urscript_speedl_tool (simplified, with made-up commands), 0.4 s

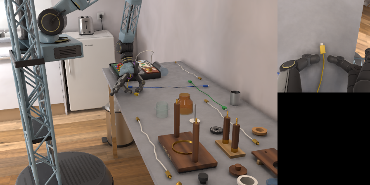R -48 588 1662, 17 86 -48, -87 -10 -48, 20, tips 0 -23 158, 30 124 157, 0 21 160, -30 125 157. Base. Camera 599, -1 33 94, 100 3 0

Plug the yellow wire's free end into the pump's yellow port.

speedl(in_tool([-0.005, 0.000, 0.007, 0.00, 0.00, 0.00]), a=5)
rq_move(221)
set_thumb([0.000, 0.000, 0.000])
set_index([0.000, 0.000, 0.000])
set_middle([0.000, 0.000, 0.000])
set_ring([0.000, 0.000, 0.000])
set_base([0.000, 0.000, 0.000])
